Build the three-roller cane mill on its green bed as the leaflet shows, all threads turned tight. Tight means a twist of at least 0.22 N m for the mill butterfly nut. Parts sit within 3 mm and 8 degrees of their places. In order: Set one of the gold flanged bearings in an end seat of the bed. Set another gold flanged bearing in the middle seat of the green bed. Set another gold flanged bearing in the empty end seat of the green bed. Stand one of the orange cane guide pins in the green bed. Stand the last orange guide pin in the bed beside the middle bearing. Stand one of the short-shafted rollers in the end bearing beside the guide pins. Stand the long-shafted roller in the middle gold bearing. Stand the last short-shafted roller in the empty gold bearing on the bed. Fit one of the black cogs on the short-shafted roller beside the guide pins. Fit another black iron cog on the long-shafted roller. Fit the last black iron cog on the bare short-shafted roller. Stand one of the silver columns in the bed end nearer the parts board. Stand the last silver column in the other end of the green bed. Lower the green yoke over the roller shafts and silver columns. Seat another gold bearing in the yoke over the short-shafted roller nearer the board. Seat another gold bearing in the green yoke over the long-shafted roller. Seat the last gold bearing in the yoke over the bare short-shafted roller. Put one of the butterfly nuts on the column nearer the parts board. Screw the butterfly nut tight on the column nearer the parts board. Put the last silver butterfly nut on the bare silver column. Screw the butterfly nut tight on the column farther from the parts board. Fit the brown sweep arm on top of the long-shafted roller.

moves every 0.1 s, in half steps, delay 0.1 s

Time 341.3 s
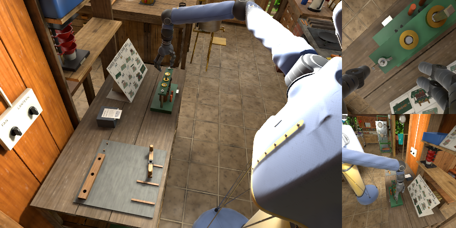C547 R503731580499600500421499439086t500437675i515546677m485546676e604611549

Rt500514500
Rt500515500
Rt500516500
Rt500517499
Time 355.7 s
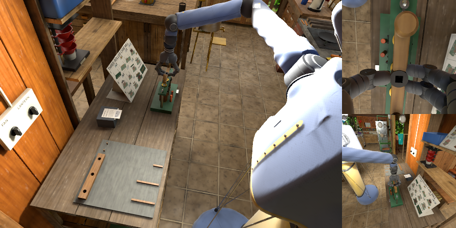C547 R507727550497600499401497515021t500476658i515520659m485520660e613608550

R502506496
R502506496
R500506497
R500506497
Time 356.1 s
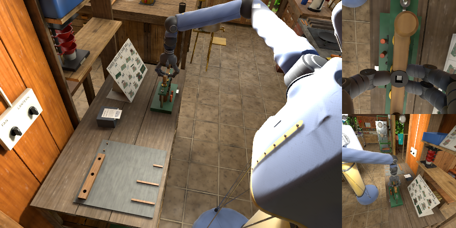C547 R507730550497600499401497515021t500476658i515520660m485520660e613609550

R502506496
R502506496
R500504497
hold
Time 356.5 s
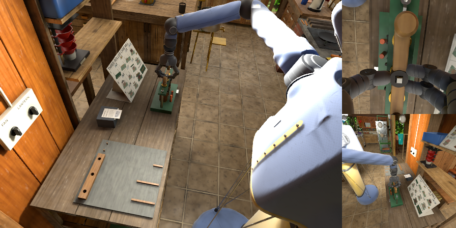C547 R507732550497600499401497515021t500476658i515520659m485520660e612610550

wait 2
R502496496t500505498i500495498m500495498
Rt500500499i500499500m500499500
Rt500499500i500501500m500501500
Rt500498500i500503500m500503500
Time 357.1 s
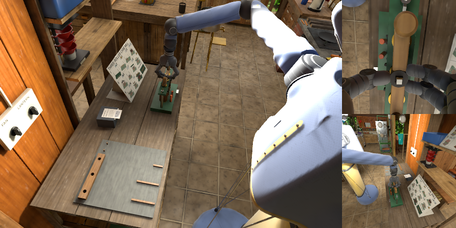C547 R507733550497600499401497515023t500475658i515520660m485520660e612610550

Rt500497500i500504500m500504500
Rt500493501i500508500m500508500
Rt500495500
Rt500498500i500504500
